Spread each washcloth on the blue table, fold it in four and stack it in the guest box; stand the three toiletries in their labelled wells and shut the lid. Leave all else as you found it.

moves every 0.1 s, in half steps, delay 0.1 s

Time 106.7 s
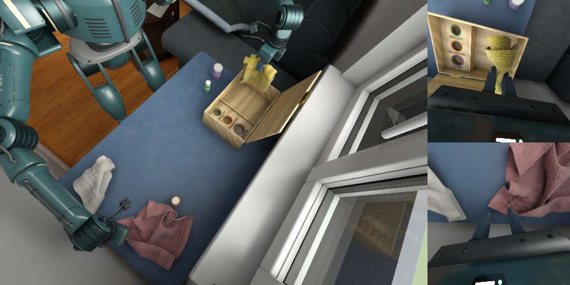C570 R451695232500600500593500462036e400630286 L575650375500600500561500579012e555609447

L522502505
hold
hold
hold
hold
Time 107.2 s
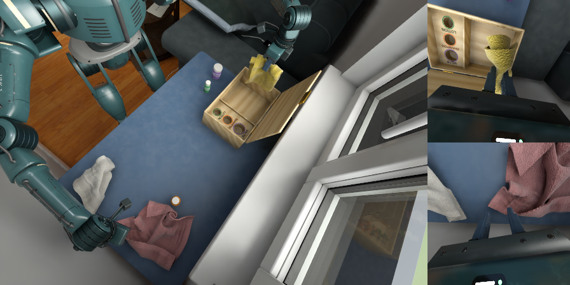C570 R451695232500600500593500462036e400630286 L579650376500600500561500579012e555609447

hold
hold
hold
hold
hold
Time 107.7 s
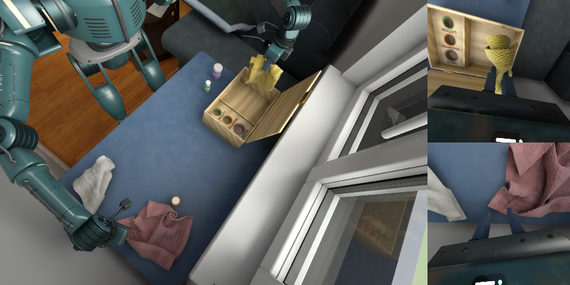C570 R451695232500600500593500462036e400630286 L579650376500600500561500579012e555609447

hold
hold
hold
hold
hold
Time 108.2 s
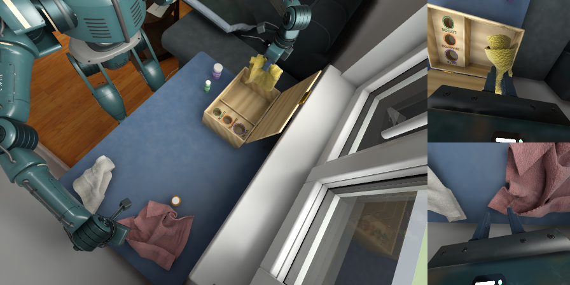C570 R451695232500600500593500462036e400630286 L579650376500600500561500579012e555609447

L504516502502500499500
L510536502503500497500e500502500
L513556503505500496500
L515562503505500496500
L514568504506500495500
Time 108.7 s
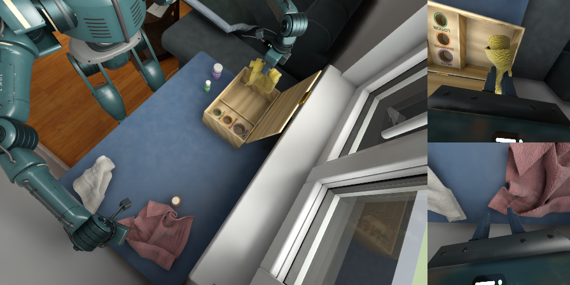C570 R451695232500600500593500462036e400630286 L581659377503600503561496579012e555611446

L510566502506500495500
L502562499508500494500
L497560497509500492500
L494554492509500492500
L491550489509500492500
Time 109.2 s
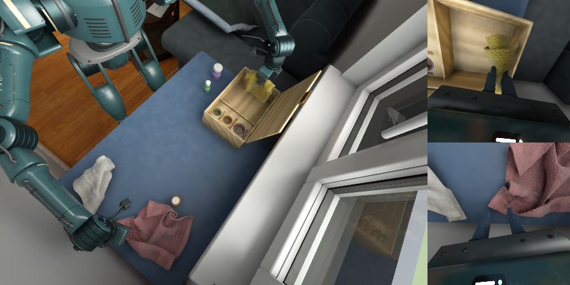C570 R451695232500600500593500462036e400630286 L583676377508599510560487579012e556616442

L489544486508500494500
L487536484506500495500e501506473
L488530482506500495500e500502474
L488528482506500495500
L485526481505500496500
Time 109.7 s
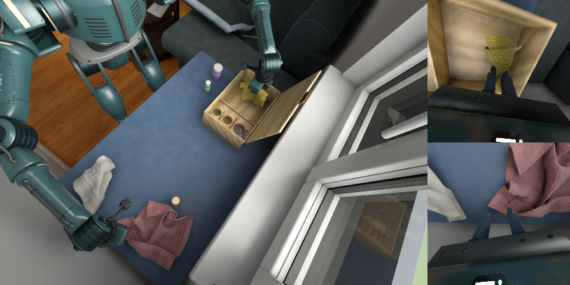C570 R451695232500600500593500462036e400630286 L579687372513598516559480578012e556619435

L485524481505500496500
L485524481
L487524480503500497500
L487524480
L485522481
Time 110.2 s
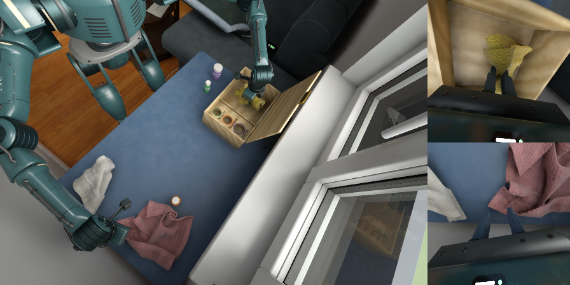C570 R451695232500600500593500462036e400630286 L576693367515597519559476577012e556622428

L486522483
L485522481
L488520482
L489518483
L490516488
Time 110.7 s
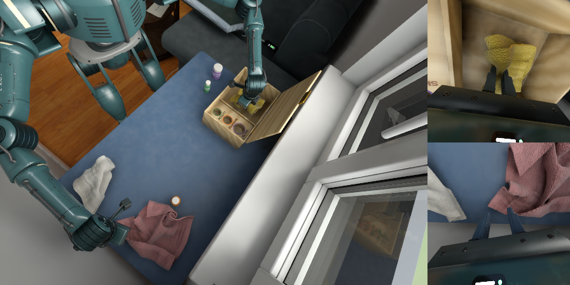C570 R451695232500600500593500462036e400630286 L572699362515597519559476577012e555625423

L491512489
L495506494
hold
hold
L500500500498500501508
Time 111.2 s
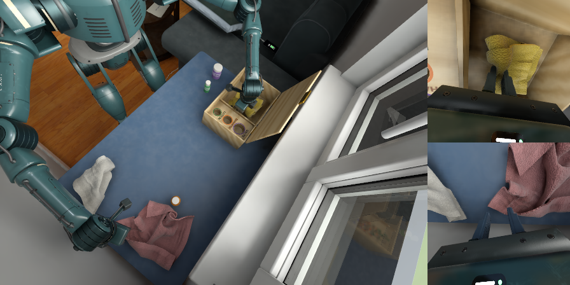C570 R451695232500600500593500462036e400630286 L570701360515597519559476577012e554626422

L499500498495500504510
L499500498494500505500
L500500500494500505511
L499502498492500506500
L499502498492500506513
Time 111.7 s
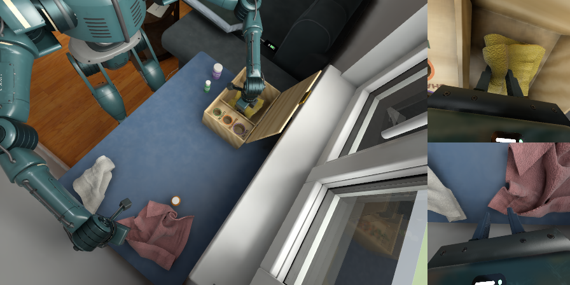C570 R451695232500600500593500462036e400630286 L570701360510598514559483579033e555626424

L499500498494500505500
L499498498494500505500
L499494498494500505500
L499488498495500504500
L499478498495500504500e503482510
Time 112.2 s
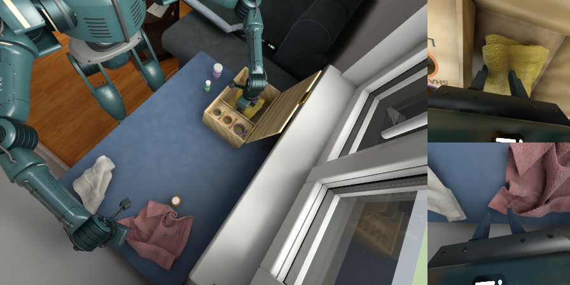C570 R451695232500600500593500462036e400630286 L570700360506599508560490579044e555626427

L499470498495500504500e503482510
L497464497495500504503
L496460495495500504500
L496452498495504504500
L492444499497508503500
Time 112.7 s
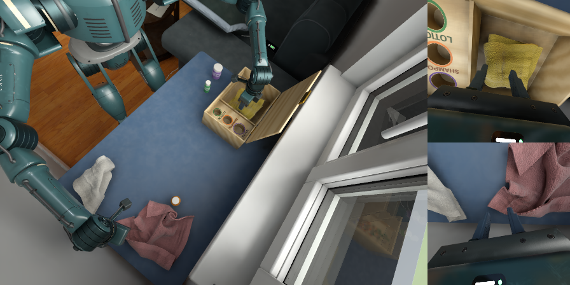C570 R451695232500600500593500462036e400630286 L569690359503600504561495579047e556622430

L484438500497510503500
L480434498497512503500
L476442499497514503500
L472452500495516504500
L467464501495518504500e500482513
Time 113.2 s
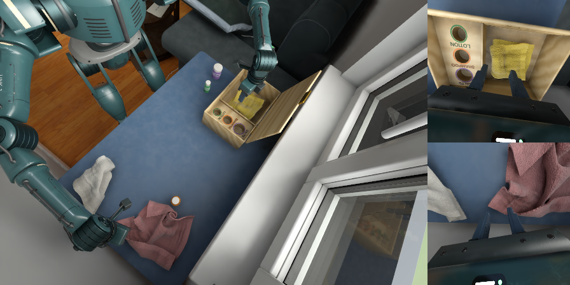C570 R451695232500600500593500462036e400630286 L563674359501600500570500571047e556617434

L460476499496520501500
L449482497494524499500
L439484498492528499500
L430484500492530499500
L426486501492532499500
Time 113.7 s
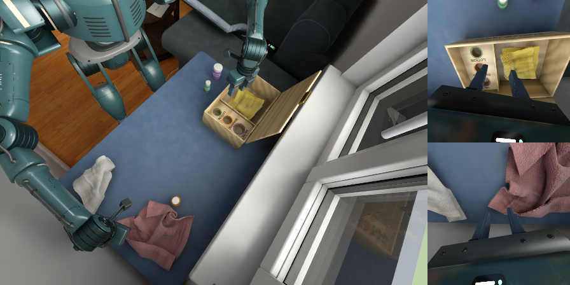C570 R451695232499600500593501462036e400629286 L549669359501600493585503552047e556614438

L425488499492532499500
L426488498492532499503
L430490500492532499500
L438492499492532499500e499494496
L448494499493528501500e499490496
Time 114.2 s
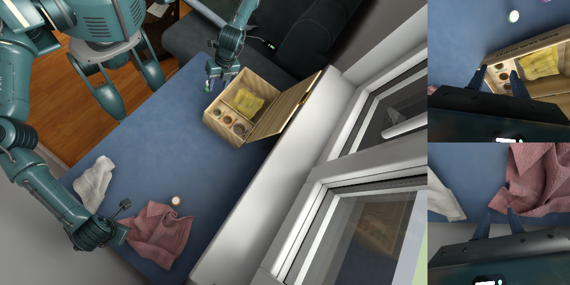C570 R451695232500600500593500462036e400630286 L530666359499599485597504524050e556614438

L460494499494524499500e500496497
L478496498497514500500
L492498499
hold
hold
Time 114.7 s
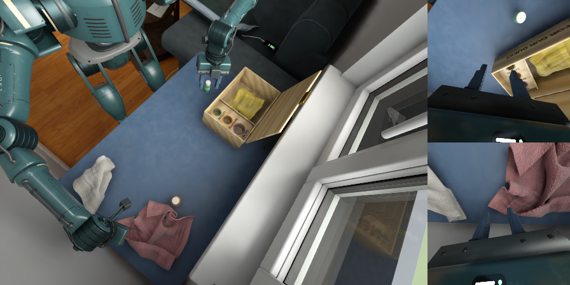C570 R451695232500600500593500462036e400630286 L524665359498599483599504513050e556613437

R500514500
R500528500
R500540500
R502542499
R503544500
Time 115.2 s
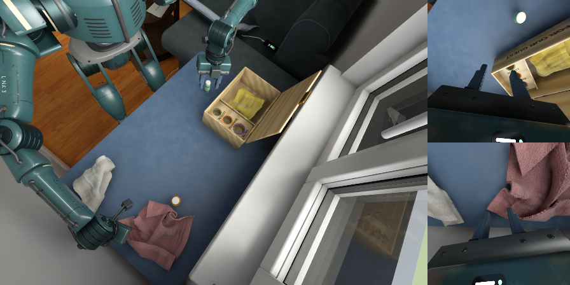C570 R451703232500600500593501462036e402633287 L524665359498599483599504513050e556613437

R500540500
R500534500
R502524499
R502512499
hold
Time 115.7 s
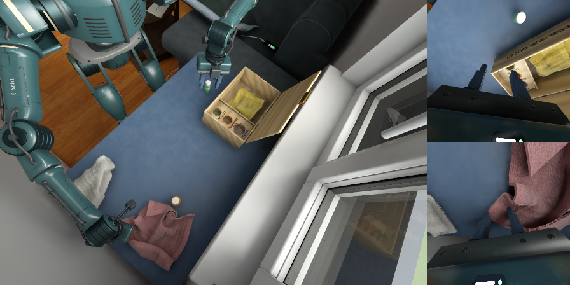C570 R452710232500600500593500462036e405637288 L524665359498599483599504513050e556613437

hold
R500502500500500500490
R500502500500500500490
R498502501500500500497
R498502501500500500503
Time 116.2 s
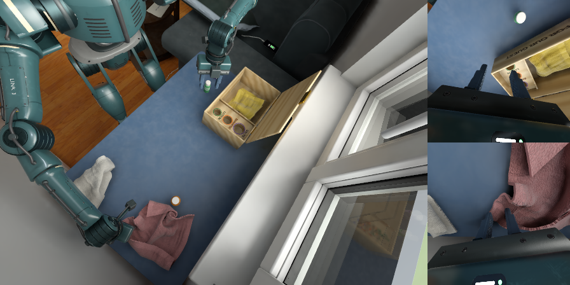C570 R452710232500600500593500462029e405637288 L524665359498599483599504513050e556613437

hold
R500502500500500500491
hold
R500502500500500500497
R500502500500500500503
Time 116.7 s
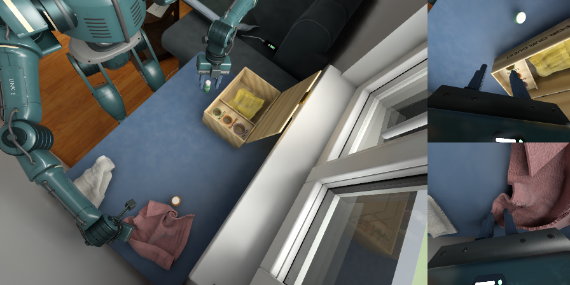C570 R452710232500600500593500462023e404637288 L524665359498599483599504513050e556613437

R500502500500500500492
hold
hold
R500502500500500500503
R500502500500500500495
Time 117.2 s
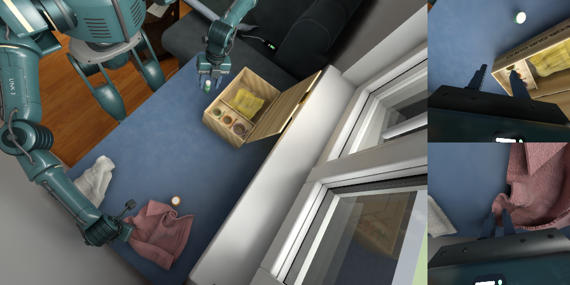C570 R452710232500600500593500462017e404637288 L524665359498599483599504513050e556613437

hold
hold
hold
R499502498500500500496
hold
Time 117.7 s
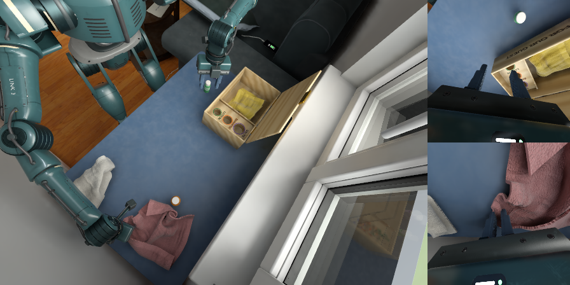C570 R452710232500600500593500462006e404637288 L524665359498599483599504513050e556613437

hold
hold
hold
R500502500500500500490
hold
hold
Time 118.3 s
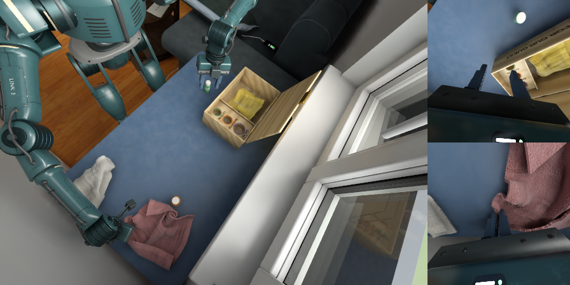C570 R452710232500600500593500462005e404637288 L524665359498599483599504513050e556613437

hold
R501482502500502500500 L497500497494506502500
R504460502499504498500 L495500491490512503500
R506436501499504496500e473466489 L492502491488516504500
R507424502498504494500 L490502488489516506500
R507418505496506495500 L489500486489516506500
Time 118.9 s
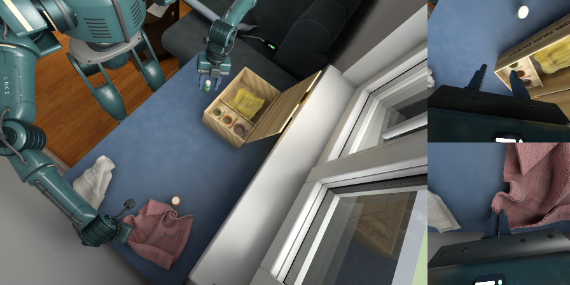C570 R452700233502600499592498460005e399631286 L523665357493597477600508504050e556615439

R508418507497506497500 L489500486488516504500
R508418507498506494500 L489502486485518504500
R510418510497506493500 L489502486484516505500
R510416512495506491500 L487502487484516505500
R511414517495504491500e475464497 L486502486484516505500
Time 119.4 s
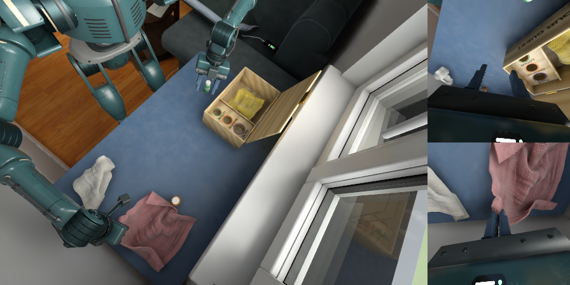C570 R455678235507600495589491456004e392623284 L520665353485593466599512488050e556618442

R512414518494506489500 L485500484483516504500
R512414521494506489500 L485502484483516504500
R514418524494506489500 L486502486484518505500
R516422526494506489500 L484502487485516504500
R517428527494506489500 L486502486485514504500
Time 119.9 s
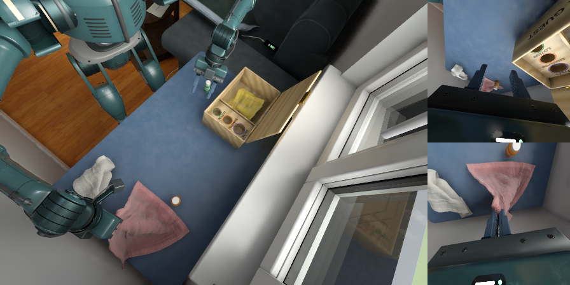C570 R459655240516598488586481452004e386615284 L516666349474586456595513470050e556620444

R515434529494506489500 L486504486485514504500
R519442533494506489500 L487502487487514503500
R523448538495504491500e494478502 L487502487486512501500
R526450546495504491500 L487502487486510501500
R528450554494504489500 L486504488487510503500
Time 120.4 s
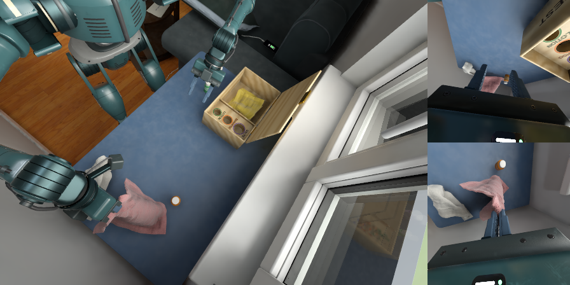C570 R464639249524595482581470449004e385610285 L512666345467579448590510457050e556623445

R532452562494504489500 L487504487488510502500
R536452564497504490500 L487506487487510500500
R537454565497504490500 L487504487487510500500
R536458566495504491500 L488504489488510502500
R534462565495504491500 L488504489490508503500
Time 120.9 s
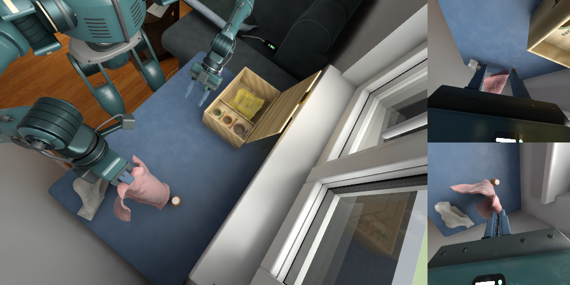C570 R473626266531592476576461448004e388606285 L509667342461572443585506448050e555626445

R533464563495502491500e521476504 L488504489488508502500
R531468557495502491500 L490504490490508500500
R526472551495504491500 L491502492490508500500
R524476542495504491500 L494500492491508502500
R518480532497502493500 L495502494493506501500
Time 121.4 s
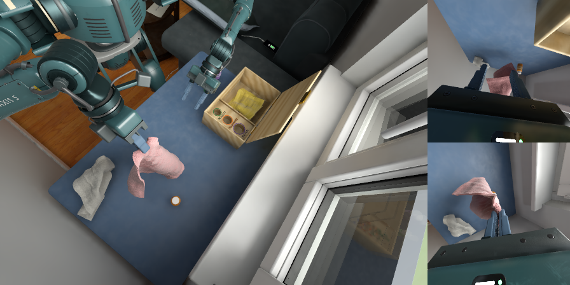C570 R481617281537588471571453447004e394601286 L506668339455566440581501442050e555629444

R509488518 L497502497494504499500
R502496506500500497500 L497500500
R500500500
hold
hold
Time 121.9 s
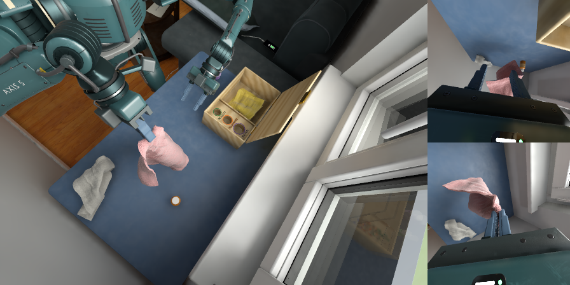C570 R483615285540587470569450448004e395600286 L505668339454564439580500439050e555630444

hold
hold
hold
hold
hold
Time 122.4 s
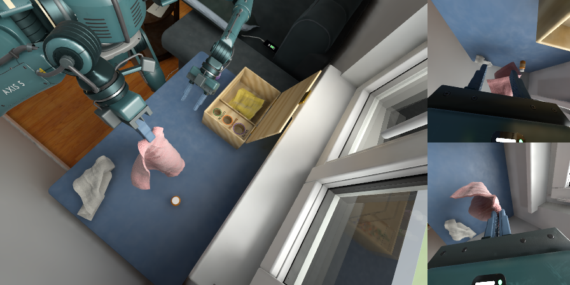C570 R483615284540587470569450448004e395600286 L505668339454564439580500439050e555630444

hold
hold
hold
hold
hold
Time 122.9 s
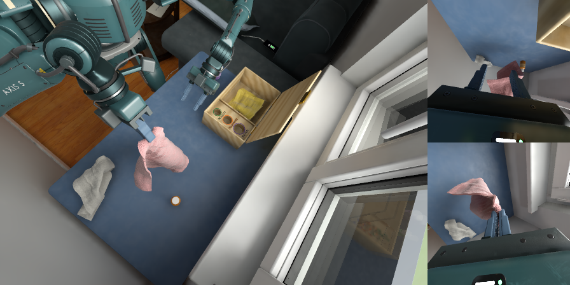C570 R483615284540587470569450448004e395600286 L505668339454564439580500439050e555630444

hold
hold
hold
hold
hold
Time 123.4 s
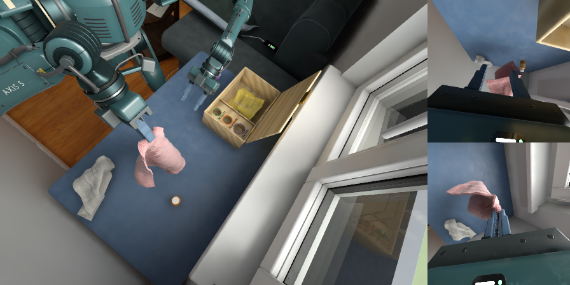C570 R483615284540587470569450448004e395600286 L505668339454564439580500439050e555630444

hold
hold
hold
hold
hold
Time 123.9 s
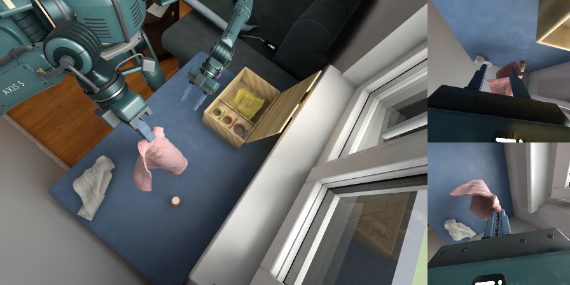C570 R483615284540587470569450448004e395600286 L505668339454564439580500439050e555630444

hold
hold
hold
hold
hold
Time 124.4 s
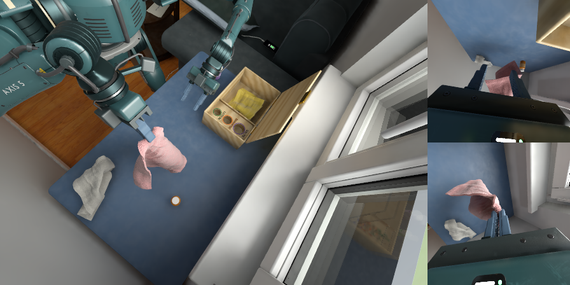C570 R483615284540587470569450448004e395600286 L505668339454564439580500439050e555630444

hold
hold
hold
hold
hold
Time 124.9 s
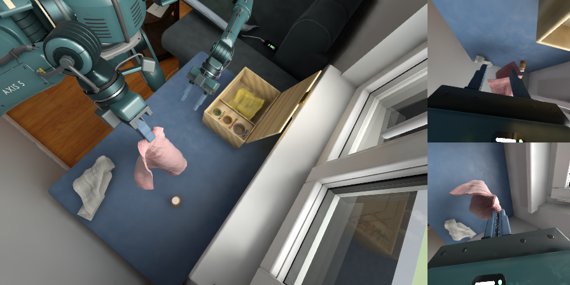C570 R483615284540587470569450448004e395600286 L505668339454564439580500439050e555630444

hold
hold
hold
hold
hold
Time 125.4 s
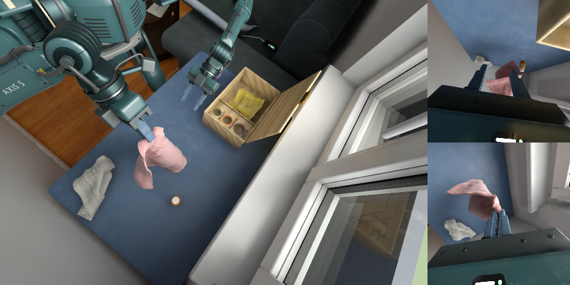C570 R483615284540587470569450448004e395600286 L505668339454564439580500439050e555630444

hold
hold
hold
hold
hold
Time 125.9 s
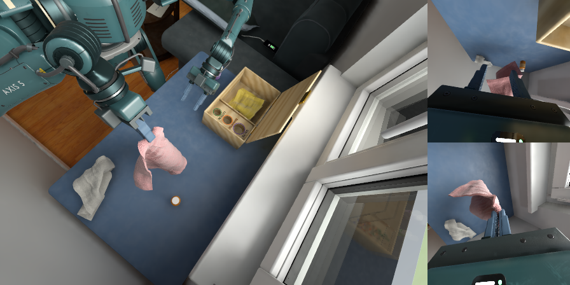C570 R483615284540587470569450448004e395600286 L505668339454564439580500439050e555630444

hold
hold
hold
hold
hold
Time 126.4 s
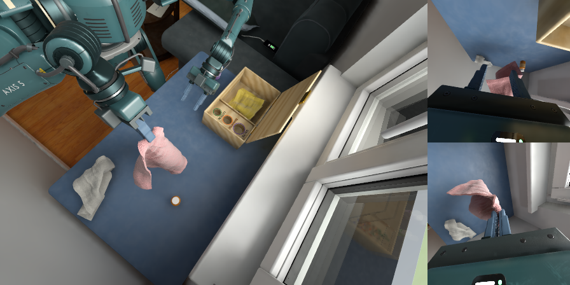C570 R483615284540587470569450448004e395600286 L505668339454564439580500439050e555630444

hold
hold
hold
hold
hold
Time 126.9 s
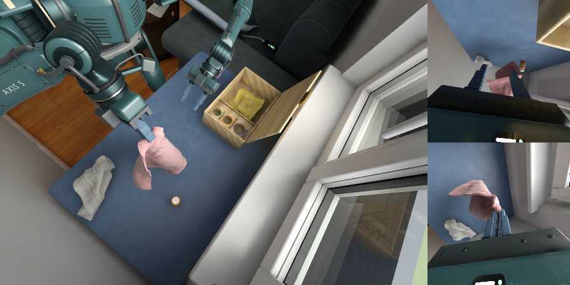C570 R483615284540587470569450448004e395600286 L505668339454564439580500439050e555630444

hold
hold
hold
hold
hold
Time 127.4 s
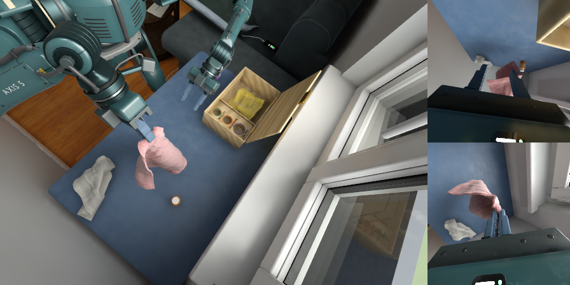C570 R483615284540587470569450448004e395600286 L505668339454564439580500439050e555630444

R498500501497492503500 L499500498
R495498504494484505500 L497500497498500501500
R494498505491480508500 L499498496497500503500
R494498505491480508500 L499498496
R492498506491478508500 L496498495497500503500
